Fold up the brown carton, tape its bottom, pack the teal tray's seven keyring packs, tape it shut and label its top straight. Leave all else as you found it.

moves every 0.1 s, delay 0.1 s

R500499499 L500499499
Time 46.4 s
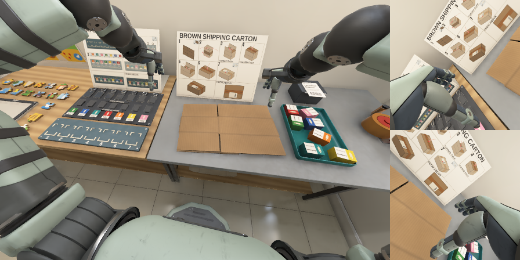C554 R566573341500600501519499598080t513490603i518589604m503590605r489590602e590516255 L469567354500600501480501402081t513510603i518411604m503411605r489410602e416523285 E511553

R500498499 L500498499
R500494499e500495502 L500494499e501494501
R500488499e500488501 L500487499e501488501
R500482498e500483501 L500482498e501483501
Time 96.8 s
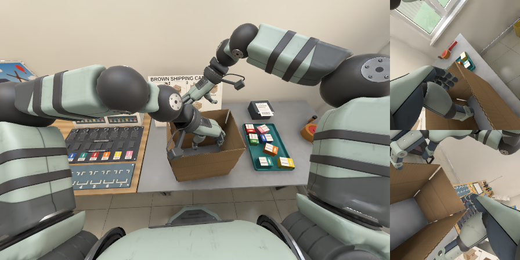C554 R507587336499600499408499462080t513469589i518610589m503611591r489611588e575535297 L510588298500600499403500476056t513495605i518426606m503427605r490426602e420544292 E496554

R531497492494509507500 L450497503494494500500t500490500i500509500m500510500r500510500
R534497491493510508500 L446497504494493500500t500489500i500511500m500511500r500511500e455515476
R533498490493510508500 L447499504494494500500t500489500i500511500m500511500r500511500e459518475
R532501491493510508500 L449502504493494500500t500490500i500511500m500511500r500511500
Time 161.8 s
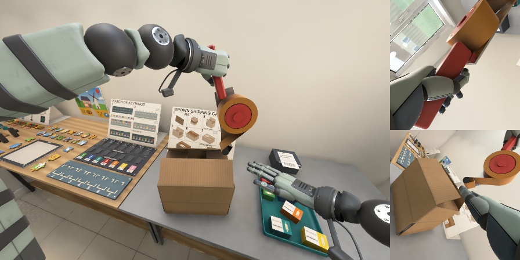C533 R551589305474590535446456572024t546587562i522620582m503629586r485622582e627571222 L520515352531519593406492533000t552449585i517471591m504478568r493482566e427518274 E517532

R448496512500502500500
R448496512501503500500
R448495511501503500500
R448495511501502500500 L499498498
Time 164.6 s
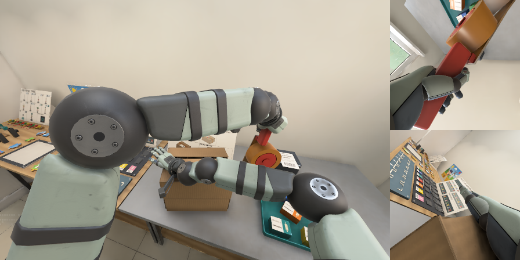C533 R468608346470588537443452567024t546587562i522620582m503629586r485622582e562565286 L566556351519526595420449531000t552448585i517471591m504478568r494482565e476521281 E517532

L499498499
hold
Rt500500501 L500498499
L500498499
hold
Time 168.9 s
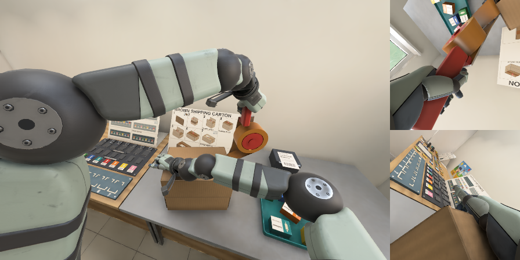C533 R469612346474593528437462568000t555580567i519568588m504571593r489566589e560565287 L546540357517526595421446529000t550446585i517470591m504479567r493482564e465516279 E517532

Rt500499500 L457500499500501483500m500501494e437507508
L464504499500500487500t493491495e450509506
L474509499499500492500t494491495r501501494e465509505
L480510499499500495500
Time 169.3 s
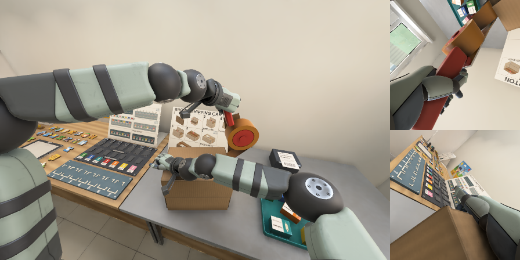C533 R469612346474593527437462568000t553580567i519568588m504571593r488566589e560565287 L528541357524521595410468530000t548446586i517470591m504479566r493483563e436519283 E517532

L480508500499500497500
L479506500499500498500
Rr500500501 L477505500500500499500
Rt500500501 L476504500500501500500e476514503
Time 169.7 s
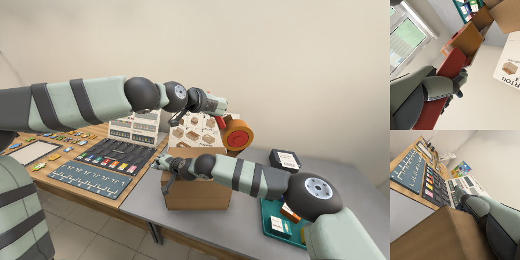C533 R469612346474593527437462568000t553580567i519568588m504571593r488566589e560565287 L521543357525519595408476529000t548445586i517470591m504479566r494483563e428522283 E517532

Rr501499500 L475504501499501501500e475518507
L475504501499500502500e477518505
Rt501500500 L475505501500500504500e480517503
L476507500499501505500i500504497e481517502
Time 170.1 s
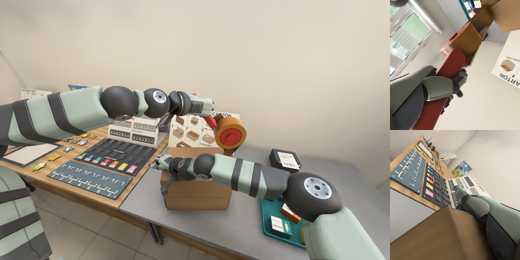C533 R469612346475593527436463568000t554580567i519568588m504571593r490566589e559564287 L511543357526517595405484529000t548446586i517469592m504479566r494484563e416531285 E517532

L479507500499501504500e483516501
L486507501500501504500e488510499
Rt500499500r499498500 L494506501500501504500e496503499
Le501498499
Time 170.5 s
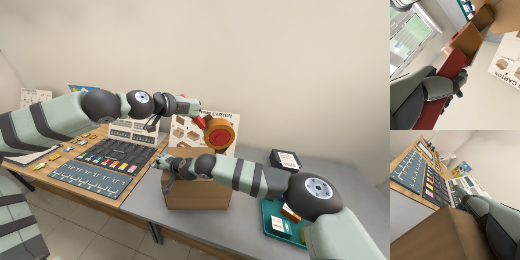C532 R470613346474593527437463568000t555580567i519568588m504571593r490566589e561565287 L503544357527517595406486530000t548446586i517470591m504479566r494484563e408538286 E517532

hold
hold
R505499495501494500500t500500501
R507491488501488500500
R507491479501487501500r500499499
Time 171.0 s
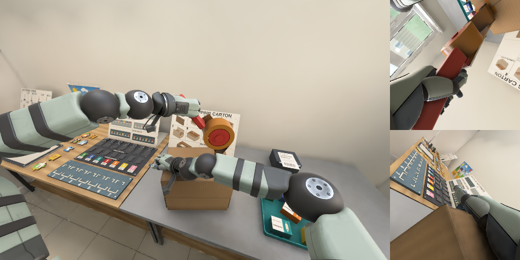C532 R470612345474593526434463566000t554580567i519568588m504571593r489566589e562564287 L503544357528517595406486530000t548446586i517470591m504479566r494484563e407539285 E517532

R506494470501489501500
R505497465500491501500e519501497
R504499466500492501500r500498499e517502497
R503502473500493500500r500498499e512502498 L496507500501500504500
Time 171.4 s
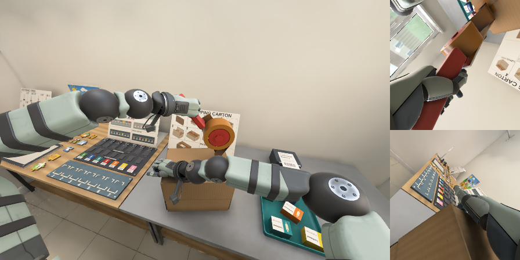C533 R471610331469593521423463552000t554580567i519568588m504571593r489566589e571563284 L503544357528517594406486530000t548446586i517470591m504479566r494484563e407539285 E517532

R502504481500495500500 L491508500500500502500
R502507490 L485509500500500501500e487516501
R502508496 L480510500500501500500e483524501
R502509499 L478510500500501500500
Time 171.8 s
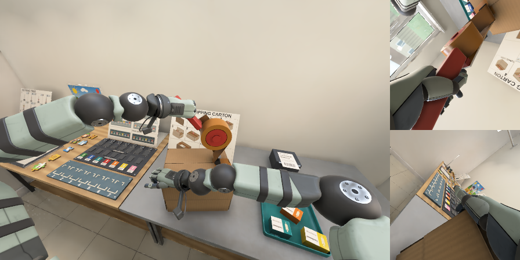C533 R472612325468593520420462548000t554580567i519568588m504571593r489566588e573564284 L499545357528517594405490530000t548446586i517469591m504479566r494484563e403543285 E517532

R502508500 L478510500500501500500
R502504499 L478510499500501500500
R502504499 L476510500500500500500e484527496
Rr500498501 L475510500500500500500
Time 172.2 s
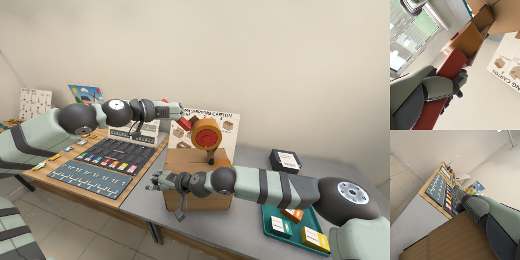C533 R472614325468592520421462547000t554580567i519568588m504571593r489566588e574565284 L489547357531515594405497532000t548446586i517469591m504479566r494484563e395554283 E517532

L474510501500501500500
L474510500501501500500
L474511500500500499500
L473512500500500499500
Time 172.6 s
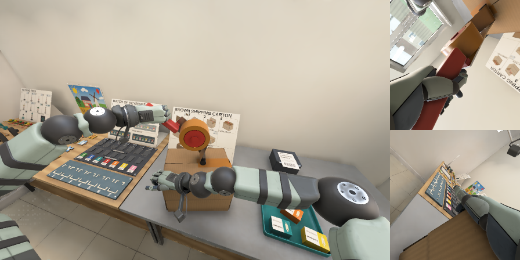C533 R472614325468592520420462547000t554580567i519568588m504571593r489566589e574565284 L477549357532512594405504532000t548446586i517469591m504479566r494484563e388567280 E517532

L472512500500500499500
L471513500500500498500
R502504500499500500500 L471513501500500498500
Rr500499500 L471513501500501498500e495522486
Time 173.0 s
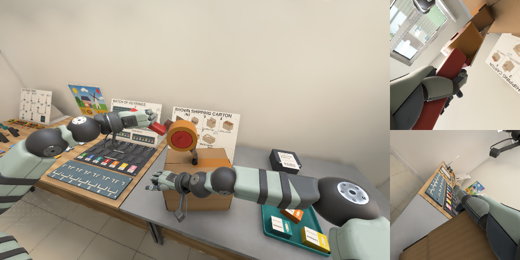C533 R472614325468593520420462547000t554580567i519568588m504571593r489566589e574565284 L464552357533510594406514531000t548446586i517469591m504479566r494484563e384580274 E517532

L472512500500501499500e496517484
L471512500500500499500e498519486
L471512501500500498500e499518489
L472512501500500498500e499515488
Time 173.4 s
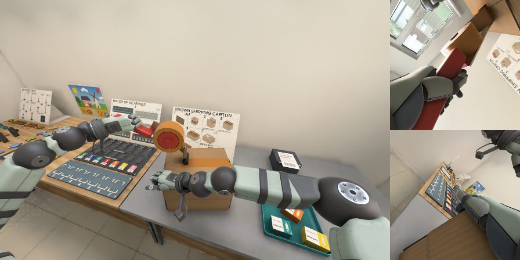C533 R472614325468593520420462547000t554580567i519568588m504571593r489566589e574565285 L450556357533507594408523531000t548446586i517469591m504479566r494484563e383591268 E517532

L472512501500500498500
L471511500501501498500
L471511500500501498500
L472510500500500497500
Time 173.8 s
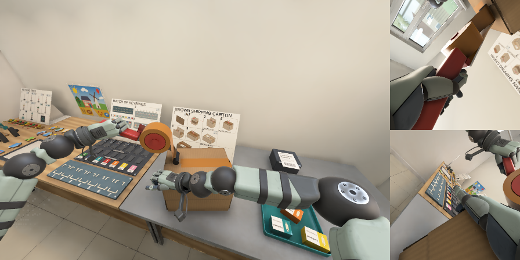C533 R472614325468593520420462547000t554580567i519568588m504571593r489566589e574565284 L437560358534503594410532531000t548446586i517469591m504479566r494484563e383598263 E517532

L474508500500500496500
Rr500498499 L478503500500500492500e500505492
L481498500500500489500e501506494
L482501500500500491500e502507496
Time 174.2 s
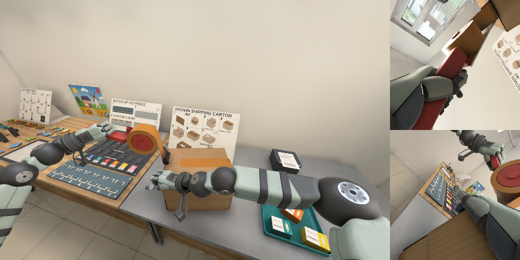C533 R472614325468593520420462547000t554580567i519568588m504571593r489566589e574565284 L425563358534499594415542531000t548447586i517470591m504479566r493483563e383603259 E517532

Rr500499500 L482505499501500493500e501505494
L482510499500500494500i500502499e500503493
R502503499 L483510498500500494500e501505495
L490505499500500495500
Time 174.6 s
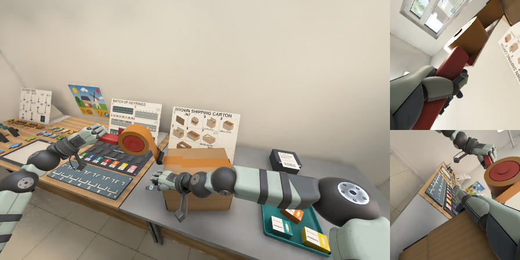C533 R472614325468592520420462547000t554580567i519568588m504571593r489566588e575565284 L417566358534495594420551531000t549447586i517471590m503479566r493483563e383605256 E517532

hold
hold
hold
hold
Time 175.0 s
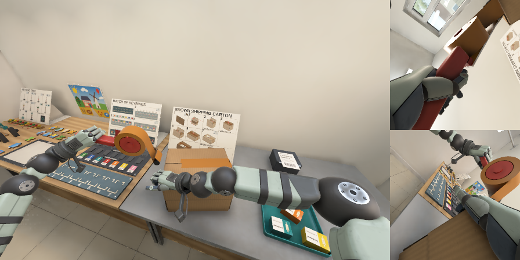C533 R472614325468593520420462547000t554580567i519568588m504571593r489566589e575565284 L414568358534494594422554532000t549447586i517470591m503479566r493483563e384606255 E517532

hold
L502498498499500498500
Rr500499501
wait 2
R500482499
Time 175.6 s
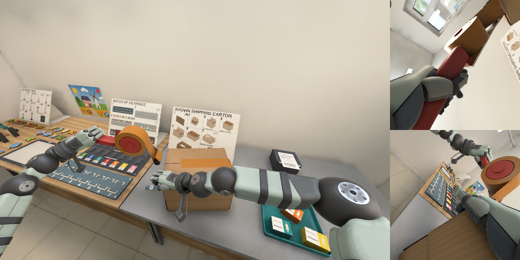C533 R472614325468593520420462547000t554580567i519568588m504571593r489566589e575565284 L415568358534494594422554531000t549447586i517470591m503479566r493483563e384606255 E517532

R500464500
R511463500r500500499
R528476499500499500500e522492490
R542487501500498500500
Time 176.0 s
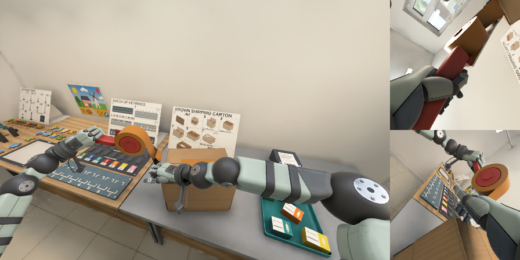C533 R474603325468593519420463547000t554580567i519568588m504571593r489565589e576558281 L415568358534494594422554531000t549447586i517470591m503479566r493483563e384606255 E517532

R549494502500498500500r500501500
R550496503500497499500
R549497504499496498500
R549497506498495496500e525502484
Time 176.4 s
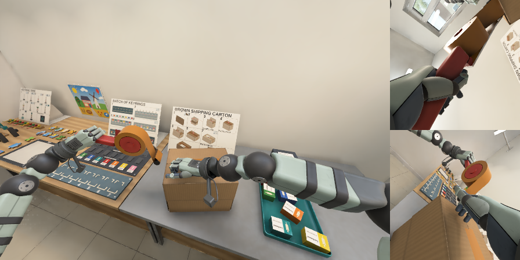C533 R496599326468593518418463544000t554580567i519568588m504571593r489566589e595558272 L415568358534494594422554531000t549447586i517470591m503479566r493483563e383606255 E517532

R549497509498494495500
R549497510497494494500
R549496511497494493500
R549496510498493493500
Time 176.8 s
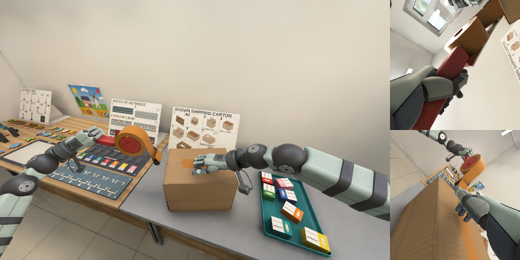C533 R515599330473595513413470539000t554580567i519568588m504571593r489566589e601558267 L414568358534494594422554531000t549447586i517470591m503479566r493483563e383606255 E517532

R549496510498493494500
R549497510497493494500
R548497510497493493500 L501499498500500498500
R547498510498494493500 L500500498
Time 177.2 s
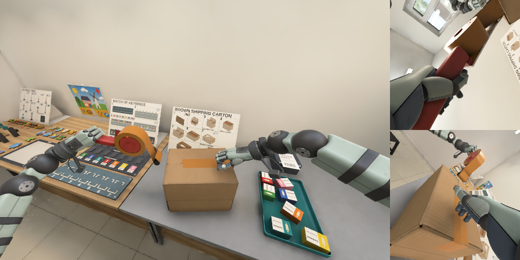C533 R539598335483598506406482529000t554580567i519568588m504571593r489566589e600551264 L414568358534494594422554531000t549447586i517470591m503479566r493483563e383607255 E517532

R542501509498494494500 L498504498500500496500
R528514505498496496500 L493518498499500489500
R513528501 L488533497499501482500e508522492
R503535499500500499500 L485539497499501479500e510525492
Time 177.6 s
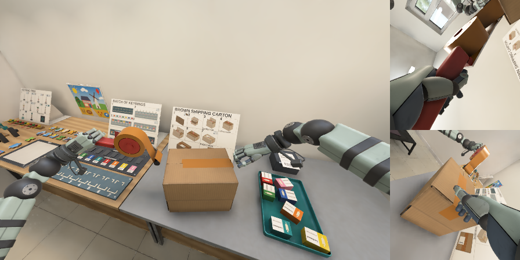C533 R554602338489599502403489522000t554580567i519568588m504571593r489566589e598551266 L412574358533491594428562531000t549448586i517470591m503479566r493483563e386612252 E517532

R498532498 L487537497499501480500e513526497
R492522498 L492525497500500486500e511520501
R489511498 L497513498500500493500e507512501
R492503498 L499504498e504506502
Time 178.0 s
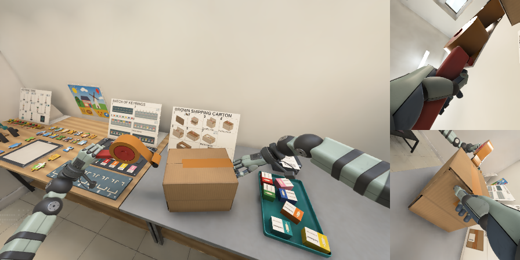C533 R552613338490599502403490522000t554580567i519568588m504571593r489566589e599556267 L407588357531484594444576532000t549448586i517471591m503479566r493483563e389620251 E517532

R497500499 L500500498e502503502
Le501502501
hold
hold
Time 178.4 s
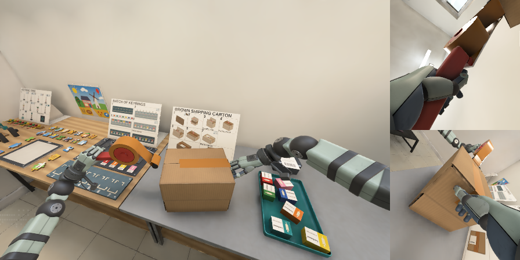C533 R551614339490599502403490522000t554580567i519568588m504571593r489566589e599556268 L406589357531483594445577532000t549448586i517471591m503479566r493483563e390620251 E517532

hold
R502499498
R503499497
hold
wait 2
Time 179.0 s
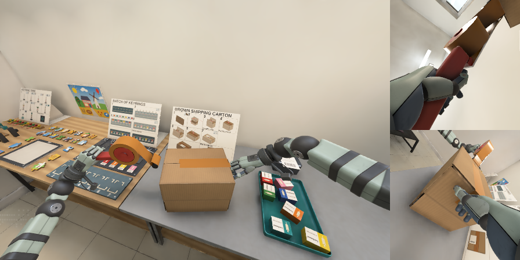C533 R552614338490599502403490522000t554580567i519568588m504571593r489566589e599556267 L406589357531484594444577532000t549448586i517471591m503479566r493483563e390620251 E517532

R504498499500499500500 L502475495499499508500
R507496500500498500500 L505453491499498517500e479459493
R507490499 L510444490499499519500e481456496
R506484498500499500500 L511445492499499517500e487463501
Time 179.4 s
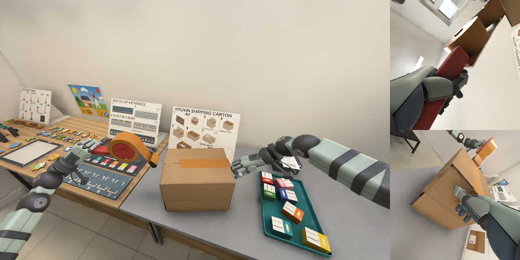C533 R553613339490599502403490521000t554580567i519568588m504571593r489566589e599555267 L408577355532490594431566531000t549448587i517471591m503479566r493483563e385611249 E517532

R502474499 L513445496500499514500e491468508
R498467499 L515447498500500512500e494471513
R489470496501501501500 L515452498500500510500
R479478493502503503500e503499497 L515459497499500507500
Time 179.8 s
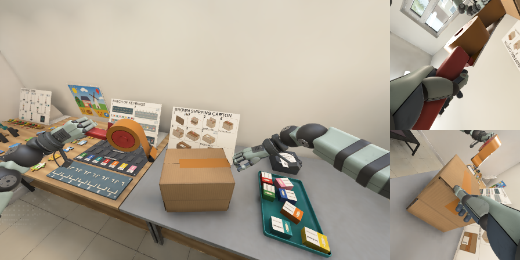C533 R553601339490599502403490520000t554580567i519568588m504571593r489566589e597551266 L414555354533497594418548530000t549448587i517471591m503479566r493483563e380596251 E517532

R466489489502505505500 L516468497499500505500
R456498486502506506500 L517475498500500504500
R451501485502507507500 L517479499500499504500
R449502485503508508500 L517480499500499503500
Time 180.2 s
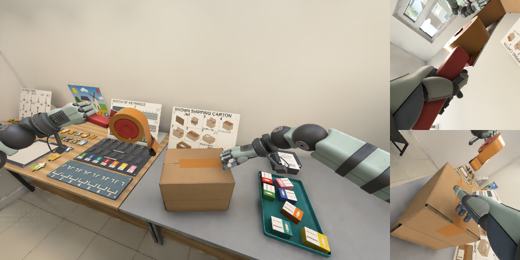C533 R536598334483598506405482527000t554580567i519568588m504571593r489566589e600552265 L421543354533501594414540530000t549448587i517471591m503479566r493483563e380589257 E517532

R450502485503508508500 L516480498500500503500
R450502485503507507500 L517479498500500503500
R450502485503506507500e490511513 L517479498499500503500
R450503485503507507500e487511515 L518480498499500503500
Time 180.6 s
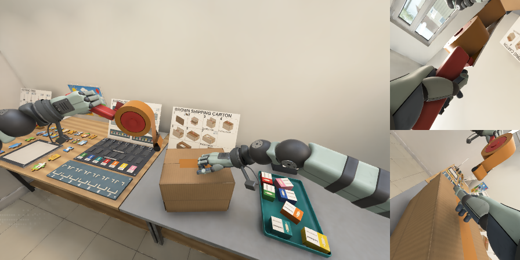C533 R514599329474596512412471537000t554580567i519568588m504571593r489566589e600557267 L428535354533503595411534530000t549448587i517471591m503479566r493483563e381584263 E517532

R449503486502506506500e480507518 L523480499499500504500
R449502488502505505500 L530479499500500505500
R449502491501504503500 L539478499500500506500
R449503493 L546478498499500506500
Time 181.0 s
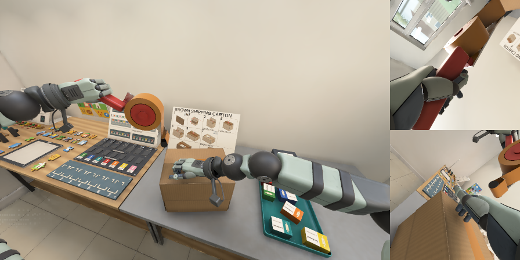C533 R491600324467593517418463543000t554580567i519568588m504571593r489566589e592559274 L439527354532506595408526530000t549448587i517471591m503479566r493483563e383578271 E517532

R455505495501502500500 L548480498499500506500
R463509495e466505514 L547481499500500506500
R478517496 L543484499500500506500
R492524497 L537488498499500505500
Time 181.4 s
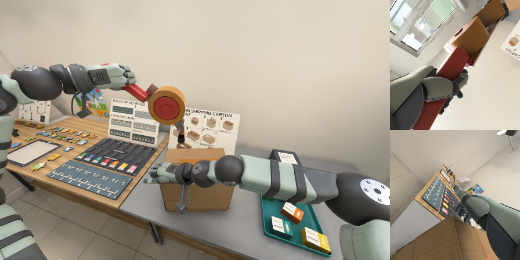C533 R472603323468593518419463545000t554580567i519568588m504571593r489566589e576559281 L460519354531509594406516530000t549448587i517471591m503479566r493483563e390566282 E517532

R501526499 L526493498499500503500
R502523498 L514495498500500502500
R501513498 L505497498
R500504498
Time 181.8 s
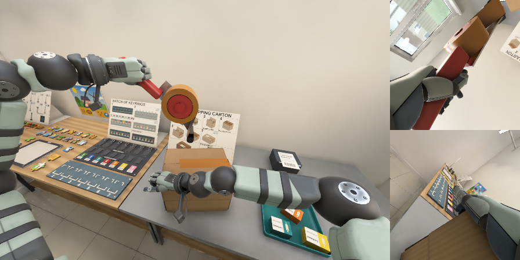C533 R471614323467593519419462545000t554580567i519568588m504571593r489566589e574565284 L469517354530511595405510529000t549448587i517471591m503479566r493483563e396559287 E517532

Rr500499500
hold
hold
L504498499499501499500
L513497500499502500500
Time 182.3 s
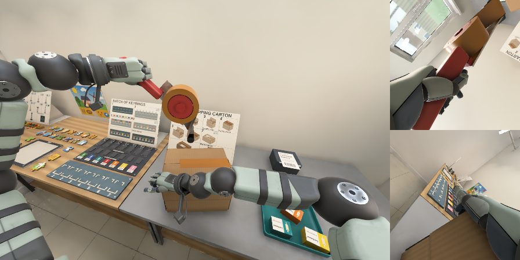C533 R471614323467593519419462545000t554580567i519568588m504571593r489566589e574565284 L469517354531511595405510530000t549448587i517471591m503479566r493483563e396559288 E517532

L525496501500503502500
L537496501500504504500
L548496501500505506500e524474511
L556496500500505507500e529469509
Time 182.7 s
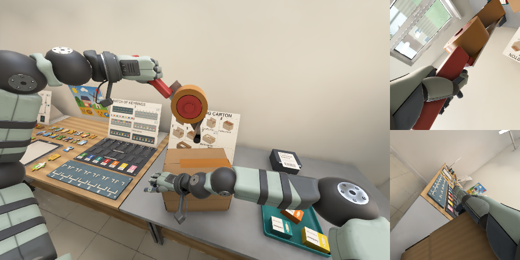C533 R471614323467593519419462545000t554580567i519568588m504571593r489566589e574565284 L479516355534513593406506534000t549448587i517471591m503479566r493483563e401554291 E517532

L560497498500504508500e533466507
L560499498500502509500e537464503
L557499497500500509500e540463498
L551500496500498509500e541465494
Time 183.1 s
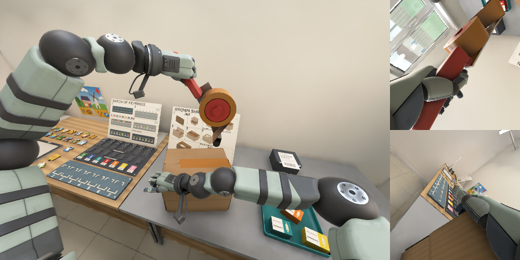C533 R471614323467593519419462545000t554580567i519568588m504571593r489566589e574565284 L504516355538518591408492539000t549448587i517471591m503479566r493483563e415539294 E517532

L544499496500497508500e541468490
L536498497500496508500e539473488
Rr499499500 L528496498500496507500e536478487
L521495498500496505500e531483488
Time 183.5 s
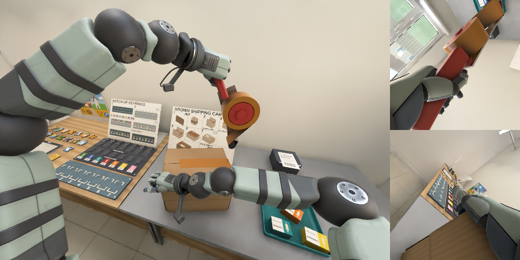C533 R471614323468593519419462545000t554580567i519568588m504571593r489566589e573565284 L523517355531522593409479535000t549447587i517471591m503479566r493483563e432525289 E517532

L515495498500496504500e524488491
Rr500499500 L509496498e517492494
L505498498499499501500e510496497
L501498498e505499500
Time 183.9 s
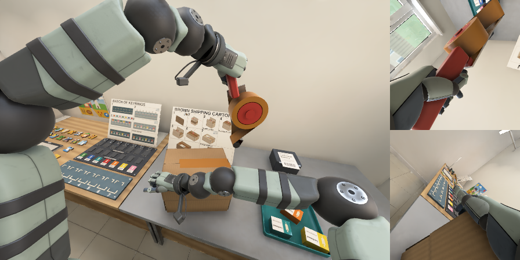C533 R471614323467593519419462545000t554580567i519568588m504571593r488566589e573565284 L530515355524524594409472530000t548447587i517471591m503479566r493483563e443519284 E517532

Rr501499500 Le502501502
hold
hold
hold
